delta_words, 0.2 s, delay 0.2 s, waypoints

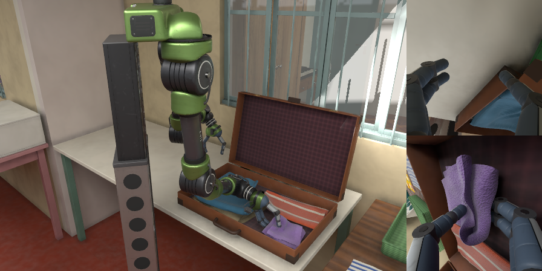R 270 881 1130, 53 71 -45, -54 70 47, 22, tips 0 -20 145, 12 19 146, -12 19 146. L 39 820 1703, -2 98 -19, 95 -4 -31, 77, tips 0 48 145, 12 -47 147, -12 -46 147. Base. Camera 1699, -1 39 92, 100 2 0

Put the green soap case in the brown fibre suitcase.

R left 4 up 2 away 2 tipaway 3 tipleft 4 open 16t500491501i500509500m500509500 L right 0 tipaway 0 open 1t500500500i500500500 B500500500
